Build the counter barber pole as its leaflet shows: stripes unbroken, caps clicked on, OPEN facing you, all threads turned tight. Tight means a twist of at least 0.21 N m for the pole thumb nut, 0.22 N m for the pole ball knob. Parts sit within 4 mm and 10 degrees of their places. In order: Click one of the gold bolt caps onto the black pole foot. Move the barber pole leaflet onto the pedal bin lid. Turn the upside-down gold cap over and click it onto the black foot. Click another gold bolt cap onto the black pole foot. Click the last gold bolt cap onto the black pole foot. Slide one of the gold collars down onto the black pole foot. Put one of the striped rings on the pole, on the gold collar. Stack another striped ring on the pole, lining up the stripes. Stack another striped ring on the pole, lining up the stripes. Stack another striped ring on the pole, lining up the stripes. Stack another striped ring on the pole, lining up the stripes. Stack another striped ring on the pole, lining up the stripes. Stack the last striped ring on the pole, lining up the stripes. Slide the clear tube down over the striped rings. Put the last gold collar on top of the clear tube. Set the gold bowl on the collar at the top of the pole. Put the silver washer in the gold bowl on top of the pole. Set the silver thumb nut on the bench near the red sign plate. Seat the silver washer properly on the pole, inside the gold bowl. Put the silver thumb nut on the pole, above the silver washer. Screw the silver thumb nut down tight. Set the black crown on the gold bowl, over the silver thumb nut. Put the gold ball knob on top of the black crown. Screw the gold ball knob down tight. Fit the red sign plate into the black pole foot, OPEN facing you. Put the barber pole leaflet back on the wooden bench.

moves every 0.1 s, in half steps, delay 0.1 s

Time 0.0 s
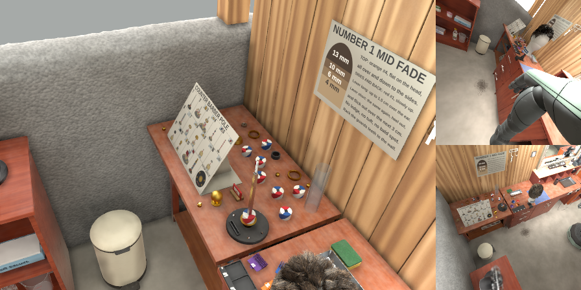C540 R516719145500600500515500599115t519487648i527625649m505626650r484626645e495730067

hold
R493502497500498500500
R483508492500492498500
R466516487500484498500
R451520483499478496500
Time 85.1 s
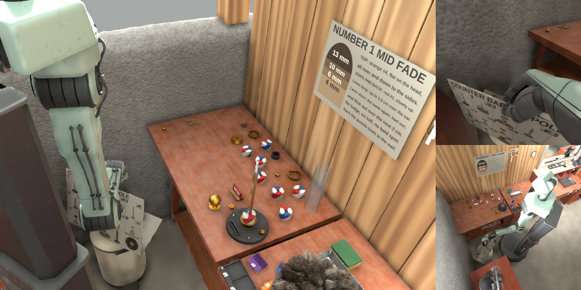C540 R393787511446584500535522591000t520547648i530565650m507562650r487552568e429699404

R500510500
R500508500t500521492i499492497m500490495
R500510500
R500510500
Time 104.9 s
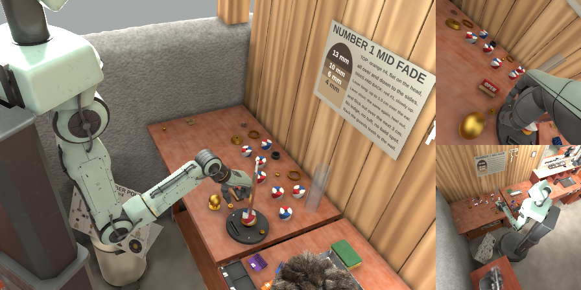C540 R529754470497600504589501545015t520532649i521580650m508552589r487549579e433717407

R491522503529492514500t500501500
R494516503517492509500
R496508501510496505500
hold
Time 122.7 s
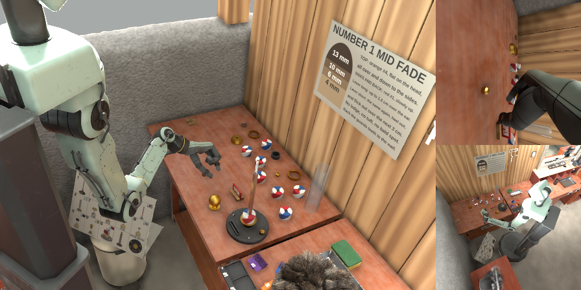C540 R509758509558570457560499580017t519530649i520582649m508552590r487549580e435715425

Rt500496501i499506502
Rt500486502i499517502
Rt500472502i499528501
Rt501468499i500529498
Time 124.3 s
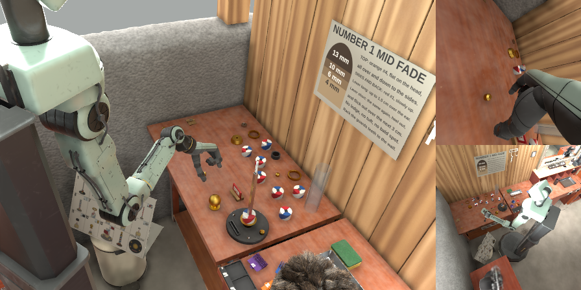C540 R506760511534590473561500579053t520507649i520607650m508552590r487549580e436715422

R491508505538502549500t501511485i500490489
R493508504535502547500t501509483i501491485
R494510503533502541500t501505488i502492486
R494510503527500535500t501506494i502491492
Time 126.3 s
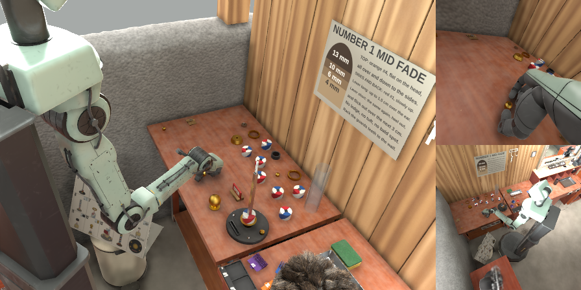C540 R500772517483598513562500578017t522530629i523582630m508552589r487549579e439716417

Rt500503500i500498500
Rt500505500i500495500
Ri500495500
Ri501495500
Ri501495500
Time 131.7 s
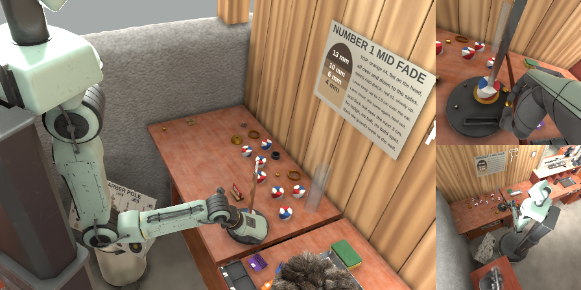C540 R542765435501598521600499500004t523538629i525569630m508553578r487551569e427717405

R499512499t501509497m500501498r500501498
R500510500
R500510500
R500510500
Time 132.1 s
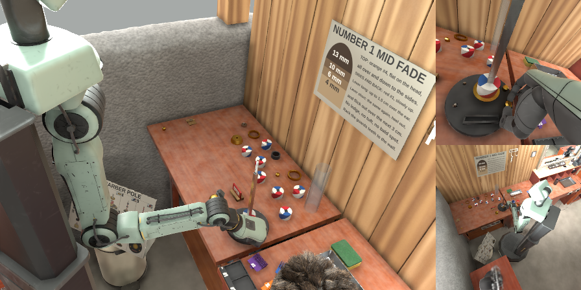C540 R542767434501598521600499500005t523538629i525569630m508554576r487552567e426717405

R500512500
R500512500
R500514500
R500516500
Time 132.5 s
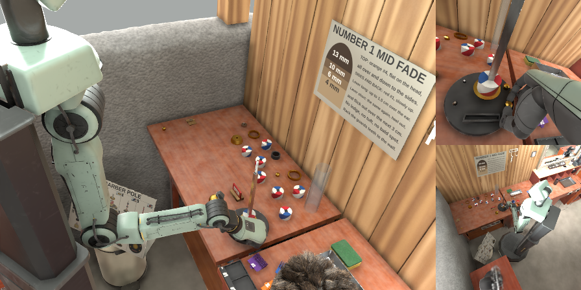C540 R542769434501598521600499500004t523538628i525569630m508554576r487552567e426717405

R500520500
R500524500
R503502500500500500500
R501502501
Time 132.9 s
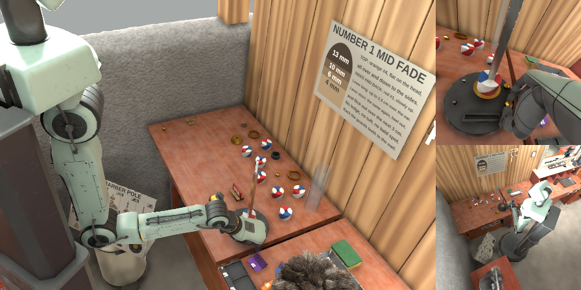C540 R542769434501598521600499500004t523538627i525569629m508554576r487552567e426717405

R501504501500500500500t500510497i500492497
hold
hold
hold
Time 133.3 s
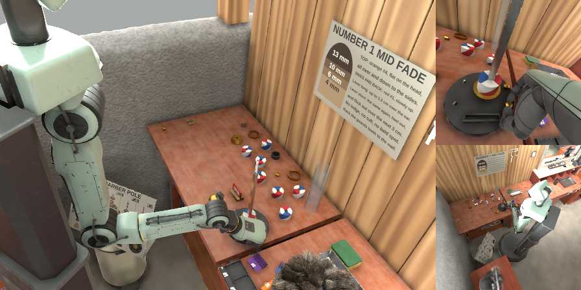C540 R542769434501598521600499500005t522538628i524569630m508554576r487552567e426717405

R500496500500500503500t501509497i501493497
R500490500t500504499i500497499
Rt500500499i500500499
R501490501t500499499
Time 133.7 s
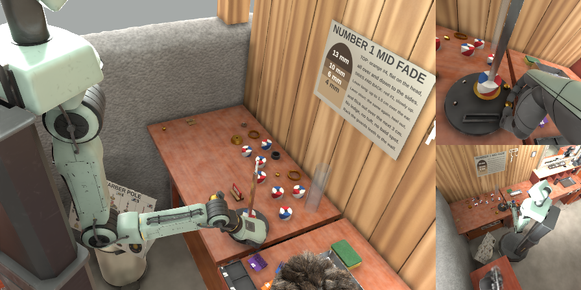C540 R542768434500598521600500500005t522537629i524569631m508554576r487552567e426717405

R501478504i500500499
R501466510t500499500i500501500
R504450516t500496500i499507500m500499505r500498504
R507432516497496500500t501493501i499510500m500498509r500499506
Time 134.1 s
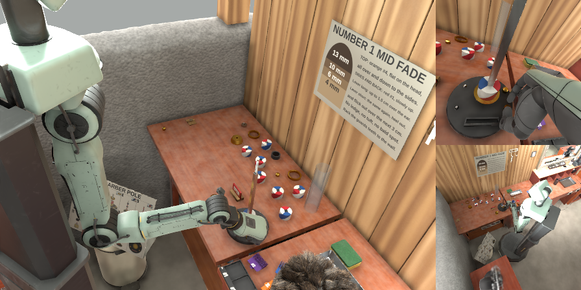C540 R542762436500598521600500500007t522536628i524570630m508554576r487552567e428717405

R518420508494486500500t500496500m500498509r500499506
R530414497493476501500t500500501i499503500m500500507r500499507
R543402487490468501500t500499500i499503500m500500505
R553394486487460498500t500499500r500499504
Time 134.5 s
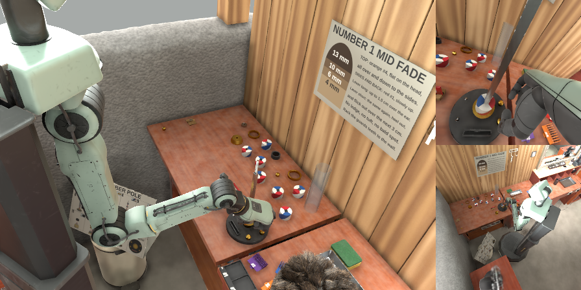C540 R547744437499599517599499512015t522532629i523579630m508552587r487549576e440716407

R561396509483456497500r500499502
R565404540482456495500i500501500
R562426579480460494500r500500501
R557448602482466492500
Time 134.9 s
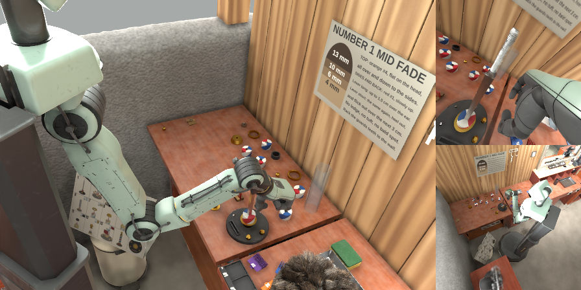C540 R560722441499600503590499543017t522530629i523582630m508552589r487548579e466710412

R551466616483472491500
R547480621485476490500
R542492625486478488500
R541502626488480487500
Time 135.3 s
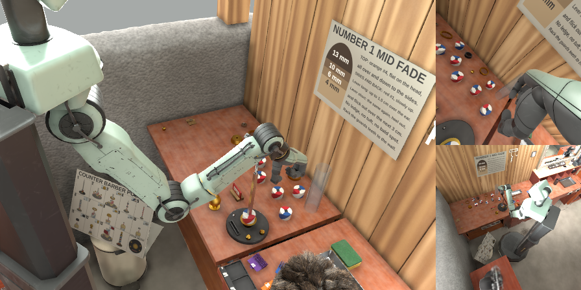C540 R572716466506599490579502561018t522530629i523582630m508552589r487549580e480701425

R537516624489478485500
R532532623489476485500
R524554614491476484500
R518574604492478486500
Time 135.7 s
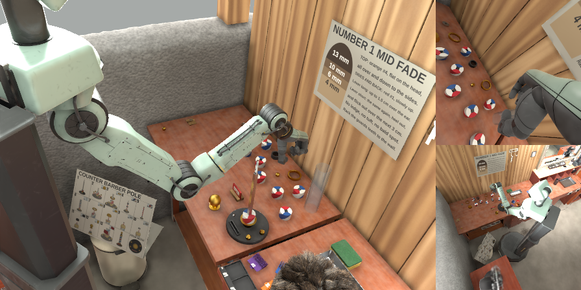C540 R579719490515597483569502572018t522530629i523582630m508552589r487549580e484695436

R508596588492478486500
R502610572495478486500
R497610558496480487500
R495602551498484489500
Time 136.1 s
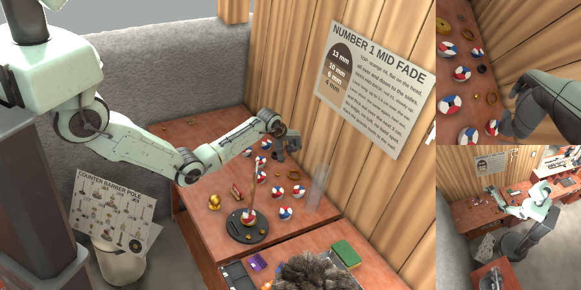C540 R582741512528594479554503584018t522530629i523582630m508552589r487549580e484691446

R496592534500488492500
R497580517
R498560504503498497500
R500538500
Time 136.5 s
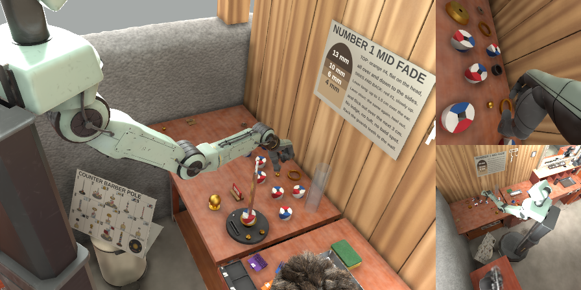C540 R582758518534592479548502588018t522530629i523582630m508552589r487549580e485688449

R499520499
hold
hold
R500502497
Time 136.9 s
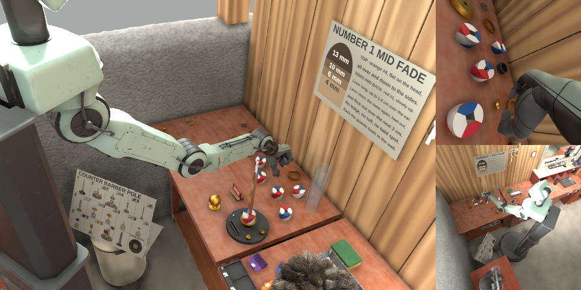C540 R582763519534592480548501588018t522530629i523582630m508552589r487549580e486687450

hold
hold
R500510500499498499500
R499520501500498497500
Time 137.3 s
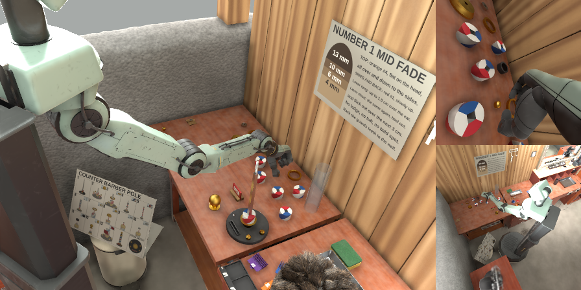C540 R582763518534592481548501588018t522530629i523582630m508552589r487549580e486688449

R499526501
R499528499
R500524500
R500516500
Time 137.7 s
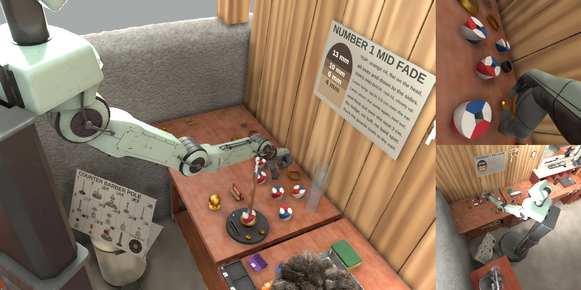C540 R581769518536591481547500588018t522530629i523582630m508552589r487549580e487685451

hold
hold
Rt500502500i500499500
R500502500499500499500t500505500i500495500
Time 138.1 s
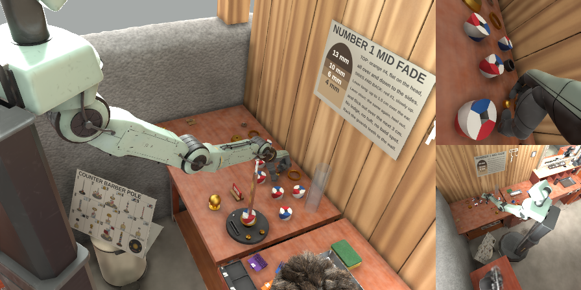C540 R581771518536591481547500588017t522531629i523582630m508552589r487549580e488685451

hold
Ri501495500
Rt500502500i501495500
Ri501495500
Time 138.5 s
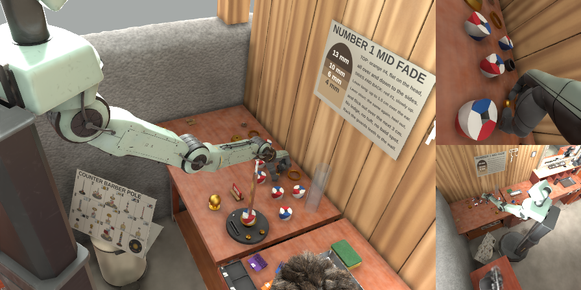C540 R582771519536591480547500588009t522535629i524575630m508552589r487549580e488684451

Rt500502500i500495500
Rt500503500i500495500
Rt500503500i500495500
Rt500500499i500499499
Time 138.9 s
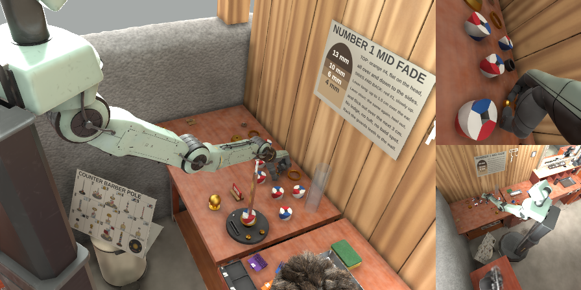C540 R582771519536591480547500588005t522537629i524570631m508552589r487549580e488684451

Rt500502498i500498498m500500497r500500497
Rm500500496r500500496
Rt501504499i501497499m500500496
Rm500500496r500500497
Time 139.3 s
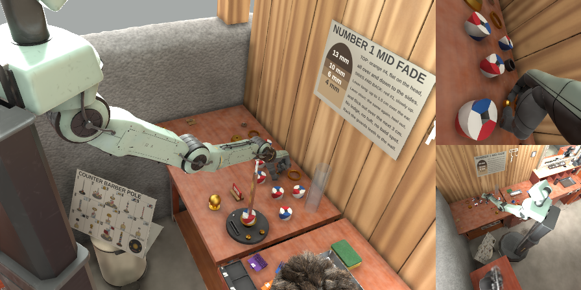C540 R582771519536591480547500588004t522537628i524570630m508552585r487549576e488684451

R500498500m500500496r500500497
R500492500t500504499i500496499m500500496r500500497
R500486500m500500496r500501497
R499480499
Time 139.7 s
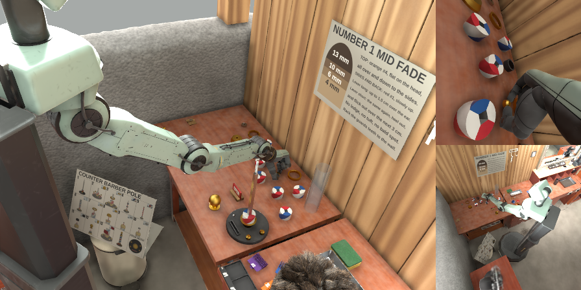C540 R582769519536591480547500588004t522538629i524570631m508552580r487549572e487686451

R500474500m500501498r500501497
R500472500
R500476500
R500488500
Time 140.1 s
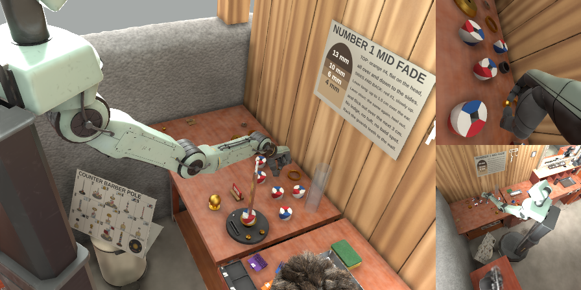C540 R581764518536591480547500588004t522538629i524570631m508553578r487550570e485688449

R500496500
hold
hold
R493498490
R485494475500504500500
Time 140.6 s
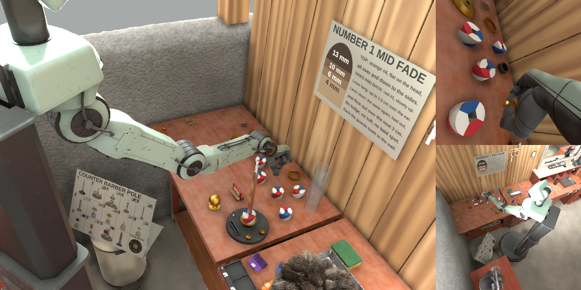C540 R581763518536591480547500588004t522538629i524570631m508553578r487550569e484690448

R473492457500506500500
R465486445500508500500
R458486435500510500500
R456484432500510500500
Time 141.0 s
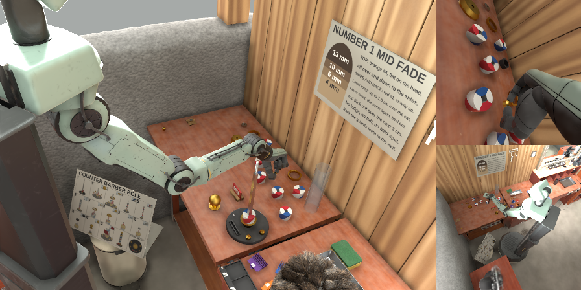C540 R575761508535591479552499586004t522538629i524570631m508553578r487550569e476698441

R449484427499508501500
R443482422499508501500
R438480416499508501500
R428478414
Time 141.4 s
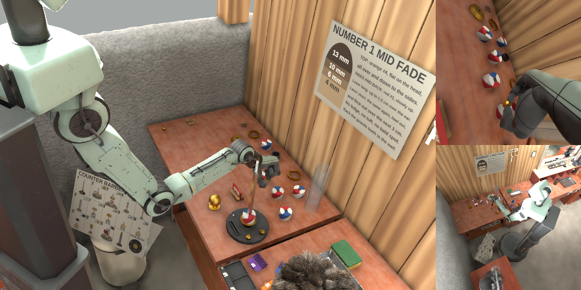C540 R561756489534591478557499582004t522538629i524570631m508553578r487550569e458711425

R420478411499504501500
R417482411
R417490414499504501500
R419506419497508503500
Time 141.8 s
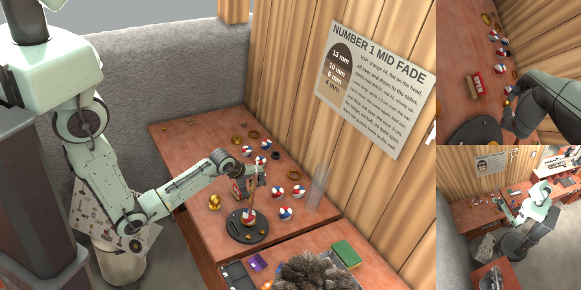C540 R543752470534591478559498581004t522538629i524570631m508553578r487550569e438716411

R430522431497512503500
R455540455
R477550478497504500500
R493544493
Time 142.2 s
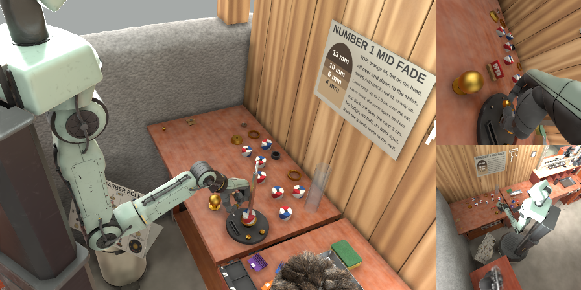C540 R532758459532592475563499578004t522538629i524570631m508553578r487550569e427717404

R499530499499502501500
R500514500
hold
hold
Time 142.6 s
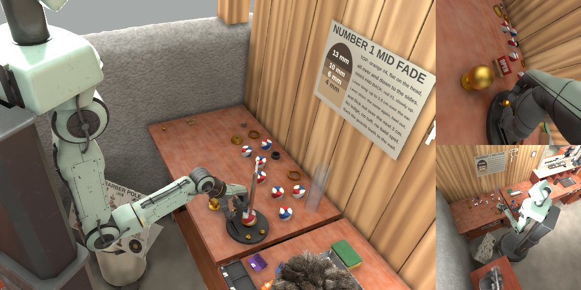C540 R532763459531591474564500577004t522538629i524570631m508553578r487550569e425717403

Rt502505498i501495498r500501500
R499504501t502508497i501493497
R499508501501500499500t502509496i502492496m500500499r500501499
R499510501t501510496i501491496m500501498
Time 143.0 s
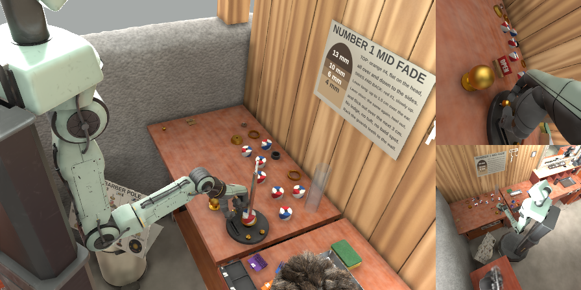C540 R532764459531591474564500577003t523538629i524569630m508553578r487551569e425717403

R500512500
R500512500r500500499
R500510500
R500510500
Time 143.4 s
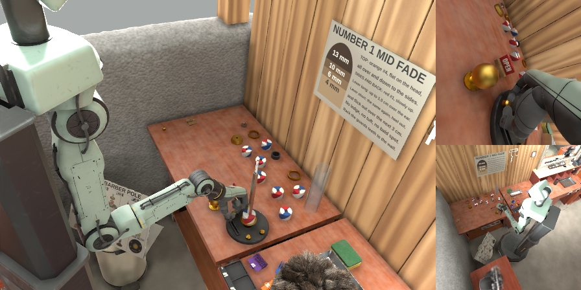C540 R532767459531591475564499577004t522538629i524569630m508554576r487551568e425717402

R500510500
R500512500
R500514500
R500518500
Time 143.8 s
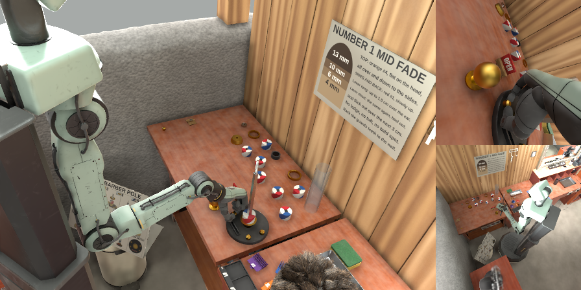C540 R532768459532591475564499577004t521538628i524569630m508554576r487551568e425717402

R499520501
R501502501500500500500
R500502500
hold
